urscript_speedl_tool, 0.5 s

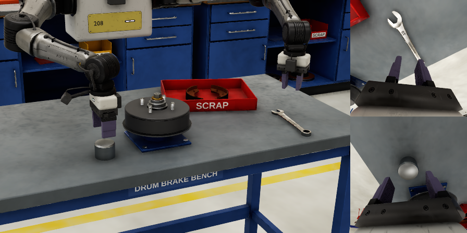R -190 592 1437, 0 100 0, -41 0 91, 74. L 389 550 1723, 1 100 -1, 91 -1 -42, 34. Base. Camera 682, 1 36 93, 100 -1 0

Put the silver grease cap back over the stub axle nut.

speedl(in_tool([0.001, -0.002, 0.048, 0.00, 0.00, 0.00]), a=5) # right
rq_move(54) # right
speedl(in_tool([0.000, 0.000, 0.000, 0.00, 0.00, 0.00]), a=5) # left
rq_move(164) # left
set_base([0.000, 0.000, 0.000])
